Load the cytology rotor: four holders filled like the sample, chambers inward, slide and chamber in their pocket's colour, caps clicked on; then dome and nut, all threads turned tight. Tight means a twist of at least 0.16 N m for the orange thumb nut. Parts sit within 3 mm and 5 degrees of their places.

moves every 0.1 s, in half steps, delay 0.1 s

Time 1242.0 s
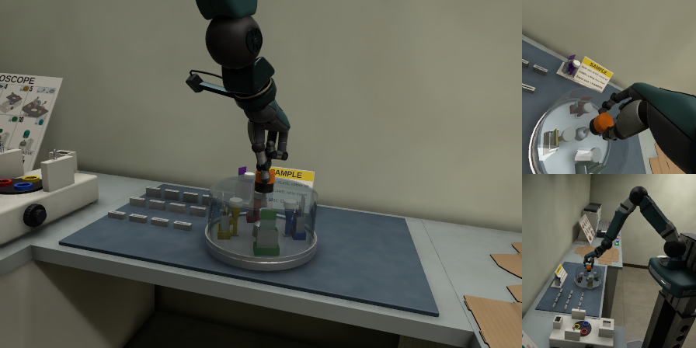C515 R504541409500600500562500579009t501530625i529563626m506544569e466409354

Rt514509497i492492497
Rt514511497i493491497
Ri495490498
Rt506500500i496502500
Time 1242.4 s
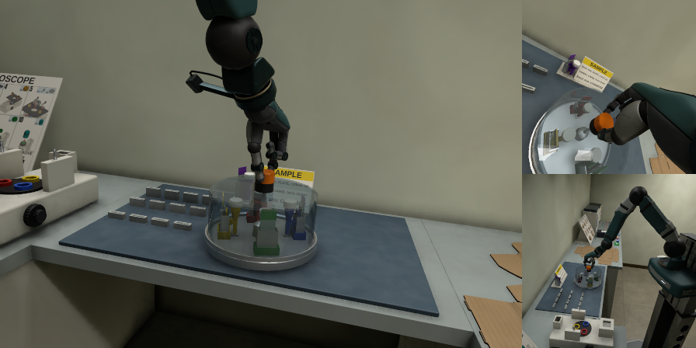C515 R504541409500600500562500579015t511526625i519567626m506544570e466409354

Rt504498500i498504500
Rt503496500i499505500
Rt499497500i502504500
Rt490499500i509501500
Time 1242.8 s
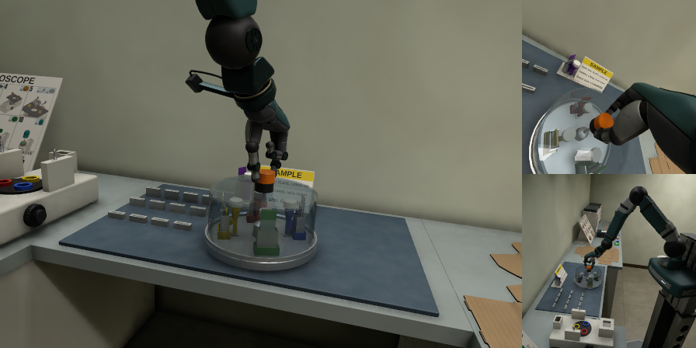C515 R504541409500600500562500579020t517523625i515572626m507544570e466409354

Rt482504500i516496500
Rt481508499i518492500
Rt488510499i511491499
Rt498511500i502490499
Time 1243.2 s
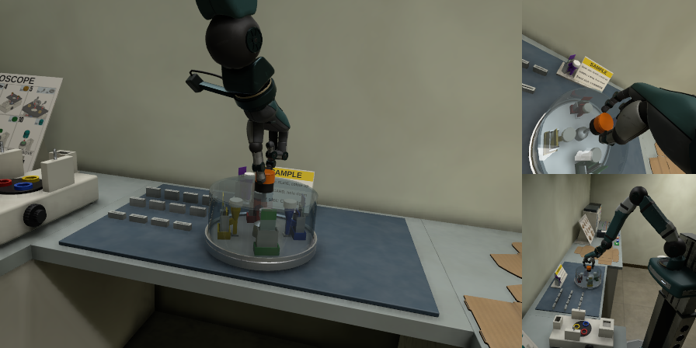C515 R504541409500600500562500579018t501524625i529570626m507544570e466409354

Rt507513500i495488498
Rt510513499i493488497
Rt511508500i494492498
Rt511506500i494493498
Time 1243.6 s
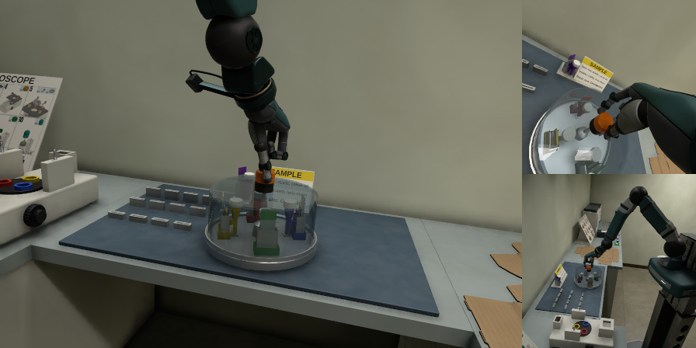C515 R504541409500600500562500579005t498533625i532561625m507544570e466409354

Rt512506499i493493497
R500500500t513507498i492494497
Rt514507498i491494497
Rt515508498i491493497
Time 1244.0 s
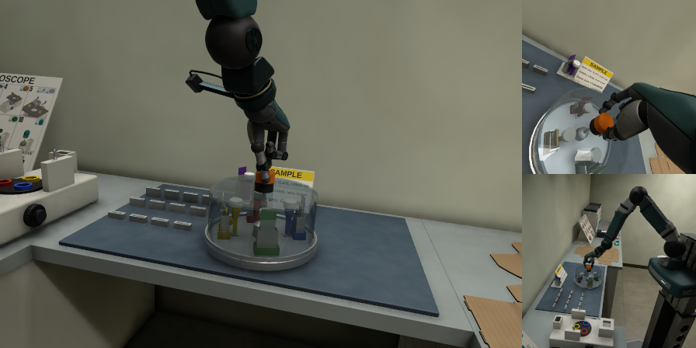C515 R504541409500600500562500579008t501530624i528563625m507544570e466409354

Rt516509498i492492498
Rt517510498i494491498
hold
Rt513498501i496504500
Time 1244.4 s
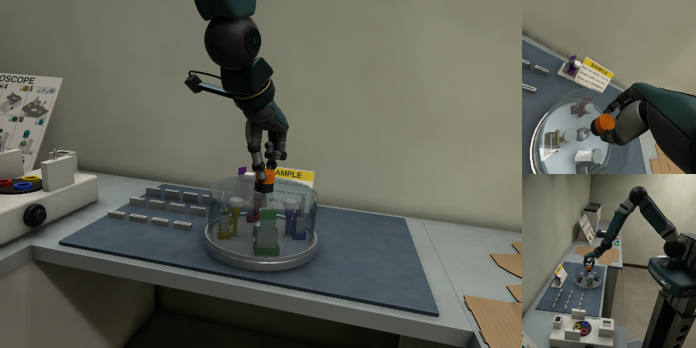C515 R503541410500600500561500579014t504526624i518567626m507544570e466409354

Rt511495501i496506500
Rt507496500i498506500
Rt495497500i506503500
Rt486502500i514498500
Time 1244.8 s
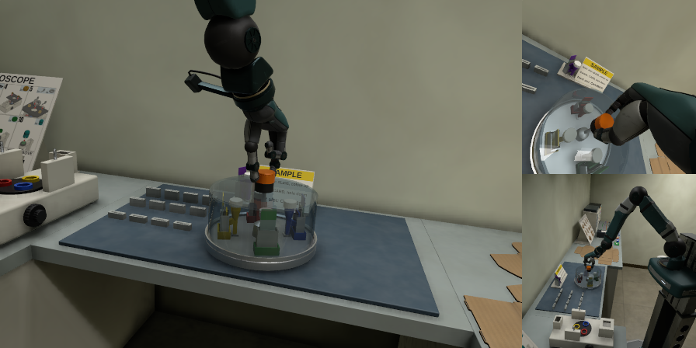C515 R503541409500600500562500579021t516522625i514572626m507544570e466409354

Rt481507500i518493500
Rt484510499i514491499
Rt494511499i506490499
Rt504512499i497489498
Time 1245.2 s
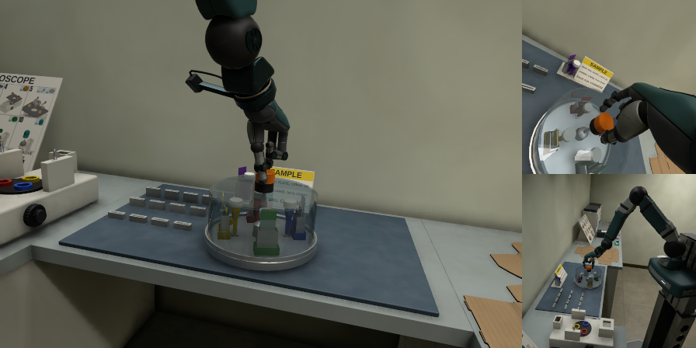C515 R504541409500600500562500579015t498526625i532568626m507544570e466409354

Rt509513499i493488497
Rt511508500i494492498
Ri494493498
Rt511506500i493493498
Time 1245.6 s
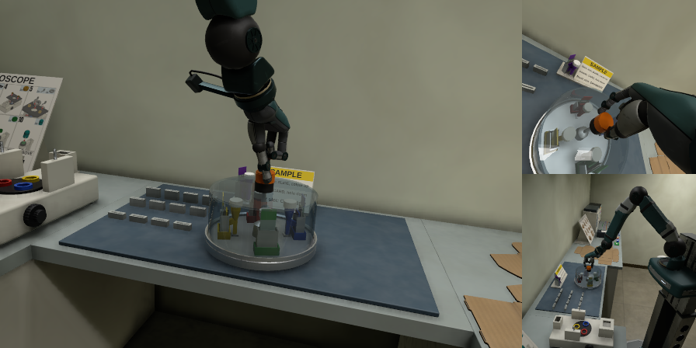C515 R504541409500600500562500579005t499533624i531561625m507544570e466409354

Rt513506499i493494497
Rt515506498i492494497
Rt517507498i492494497
Rt517509498i491494498
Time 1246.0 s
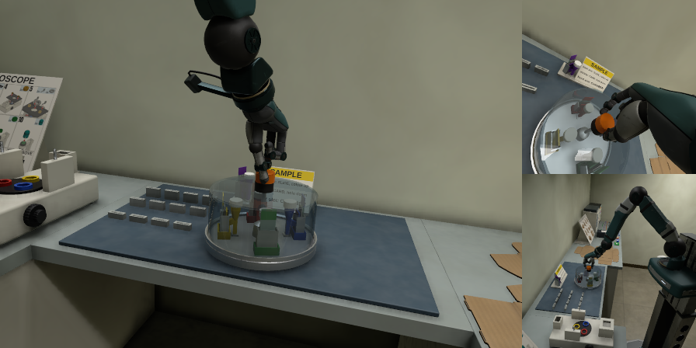C515 R503541409500600500561500579009t500530624i527563625m507544570e466409354

Rt515510498i492493498
Rt514511498
R509500491t504508498i496491498
Rt500499499i498498499
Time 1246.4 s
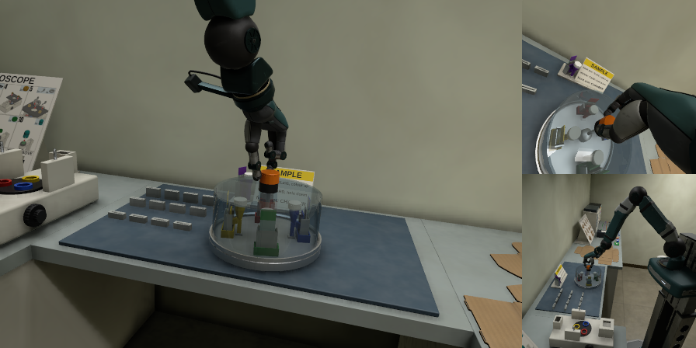C515 R503541410500600500561500579008t518533624i517566625m507544570e466409355

R501500494t499490501i498506500
Rt499488501i498507500
hold
Rt499495500i500503500
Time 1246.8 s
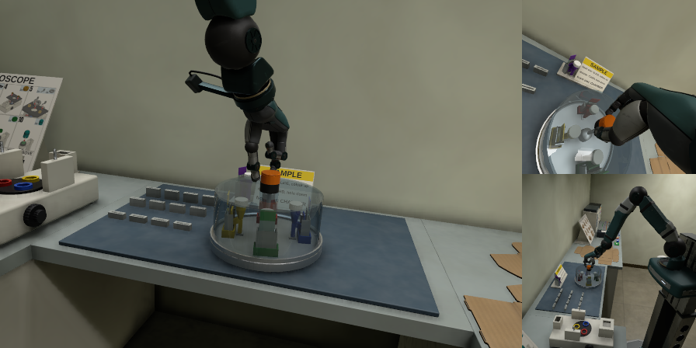C515 R504541409500600500562500579019t517524624i514572626m507544570e466409354

Rt498498500
Ri501500500
Rt500500501m500500501
Rt499500500m500499504
